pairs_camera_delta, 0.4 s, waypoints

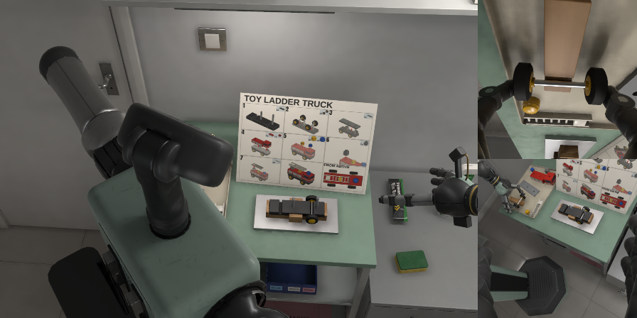R 364 66 1143, -49 -6 87, 86 -23 47, 126, tips 0 -75 145, 23 74 147, 0 74 147, -23 74 147. L -195 168 1684, 37 62 70, 9 -77 64, 79, tips 0 52 145, 23 -94 136, 0 -46 146, -23 -92 138. Base. Camera 1443, -3 -64 -77

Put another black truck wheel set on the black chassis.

R: position x=+0 y=+0 z=+0 rotation rx=+0.1 ry=+0.0 rz=+0.0 | L: position x=+47 y=-32 z=-33 rotation rx=+5.2 ry=-2.3 rz=+0.8 grip=-15 thumb thumb_x=+0 thumb_y=-23 thumb_z=-2 index index_x=+0 index_y=+12 index_z=+7 middle middle_x=+0 middle_y=+33 middle_z=-6 ring ring_x=+0 ring_y=+9 ring_z=+5 | base forward=+0 left=+0 turn_left=+0.0
